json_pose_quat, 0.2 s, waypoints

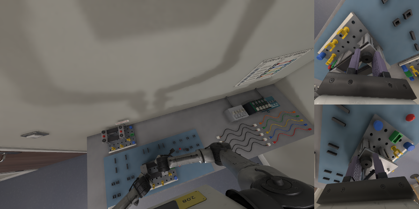R 161 -37 142, 0 0 -100, -78 -63 0, 31. L 94 103 143, -1 0 -100, 78 62 -1, 31. Base. Camera 218 -19 1011, 41 -13 -90, -30 -95 0
{"right": {"position": [0.161, -0.037, 0.142], "rotation": [0.001, 0.903, -0.430, 0.002], "gripper": 0.031}, "left": {"position": [0.094, 0.103, 0.143], "rotation": [0.002, -0.435, -0.900, 0.003], "gripper": 0.031}, "base": [0.000, 0.000, 0.000]}

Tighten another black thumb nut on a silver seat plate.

{"right": {"rotation": [0.000, 0.979, -0.203, 0.001]}, "left": {"position": [0.094, 0.103, 0.142], "rotation": [0.002, -0.211, -0.977, 0.003]}}
